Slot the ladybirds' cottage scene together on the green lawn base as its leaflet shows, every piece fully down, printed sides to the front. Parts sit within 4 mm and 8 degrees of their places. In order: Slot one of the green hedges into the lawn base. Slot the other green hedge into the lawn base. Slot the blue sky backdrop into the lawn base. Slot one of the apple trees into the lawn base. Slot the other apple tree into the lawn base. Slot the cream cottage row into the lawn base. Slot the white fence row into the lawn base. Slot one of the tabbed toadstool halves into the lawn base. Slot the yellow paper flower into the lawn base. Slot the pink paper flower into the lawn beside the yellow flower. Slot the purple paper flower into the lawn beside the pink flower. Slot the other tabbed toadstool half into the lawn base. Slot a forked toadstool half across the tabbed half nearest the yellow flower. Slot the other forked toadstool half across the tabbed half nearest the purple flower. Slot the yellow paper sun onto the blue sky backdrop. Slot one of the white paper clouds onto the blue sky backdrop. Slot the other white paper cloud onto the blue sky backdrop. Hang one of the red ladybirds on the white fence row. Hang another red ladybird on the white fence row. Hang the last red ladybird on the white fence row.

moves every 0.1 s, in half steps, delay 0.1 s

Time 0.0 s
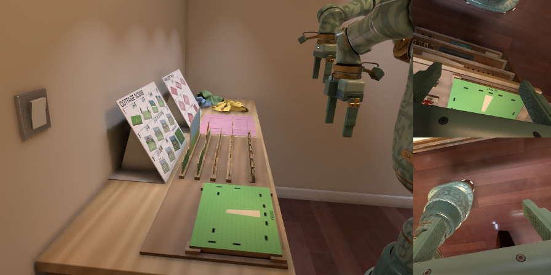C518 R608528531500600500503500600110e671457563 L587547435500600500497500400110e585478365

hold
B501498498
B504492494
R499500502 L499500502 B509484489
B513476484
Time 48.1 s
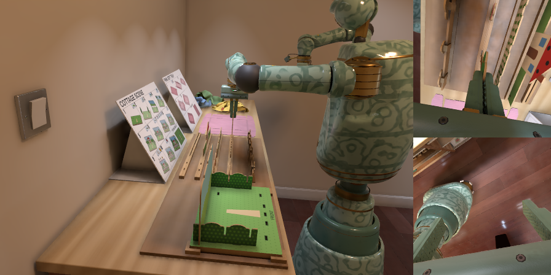C518 R621552631502600499539500592110e690481638 L530572556499600499401499510002e535522485

L497438466
L492450438
L489464413e491488420
L486478396e495494400
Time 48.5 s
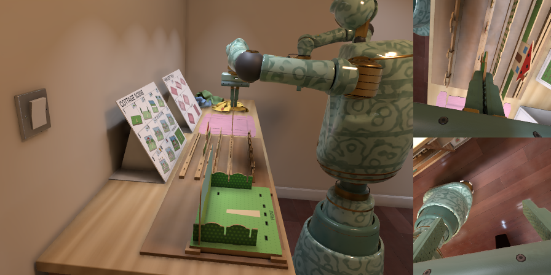C518 R621553631502600499539500592110e690481638 L529559546498600499401499510002e533513477

L486490392e501498400
L485496393499500497500
L486498392
L486500390
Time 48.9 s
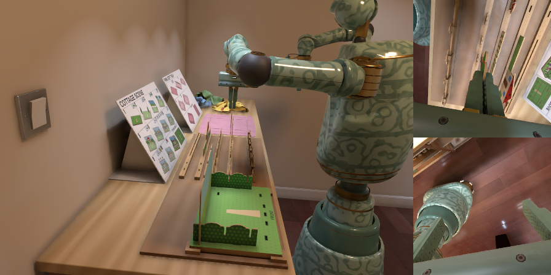C518 R621552631502600499539500592110e690481638 L526557522499600500400499510002e533513455

L486500390
L486500392
L486500392
L486502392
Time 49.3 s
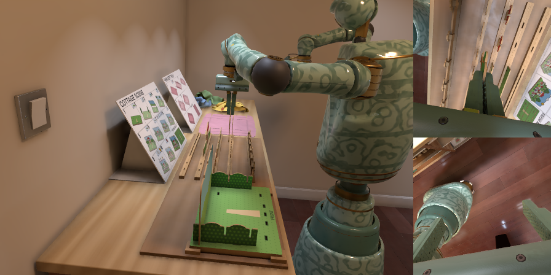C518 R621552631502600499539500592110e690481638 L523557499499600500400499510002e540514433

L486502392
L486500392
L486500392
L486500392
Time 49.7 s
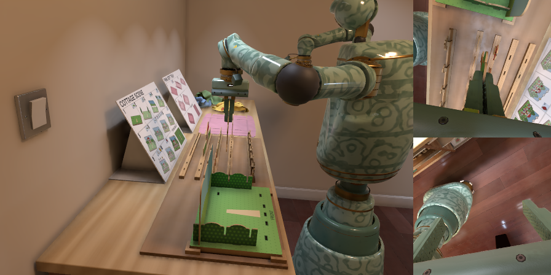C518 R621552631502600499539500592110e690481638 L520557475500600500401500510002e551516415

L486500392
L486500392
L486500392
L485498393
